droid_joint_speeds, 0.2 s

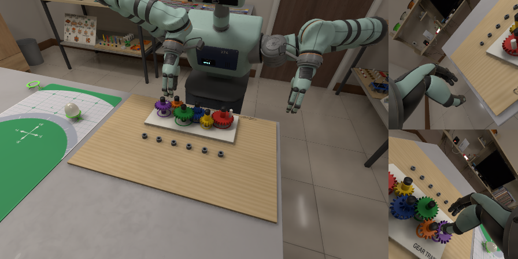R joints 153 64 -101 126 -123 89 -112, 534 -76 121, 1 -1 -100, 100 -1 1, 30, tips 14 17 106, 20 60 106, 6 60 106. L joints 81 116 -31 135 115 -81 79, 498 297 126, 1 0 -100, -100 1 -1, 35, tips 13 -15 104, 20 -63 106, 5 -63 106. Torso joints 37. Base. Camera 1075 151 482, -71 -19 -67, -29 96 3

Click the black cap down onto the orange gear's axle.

[0.03, 0.64, 0.35, 0.15, 0.13, 0.39, -0.68, 0.61, -0.005, -0.009, -0.004, 0.000, 0.018, 0.000, 0.000, 0.020, 0.000, 0.00, -0.02, 0.01, -0.02, 0.01, -0.02, 0.00, 0.56, 0.000, 0.000, 0.000, 0.000, 0.000, 0.000, 0.000, 0.000, 0.000, -0.003, 0.000, 0.000, 0.00]
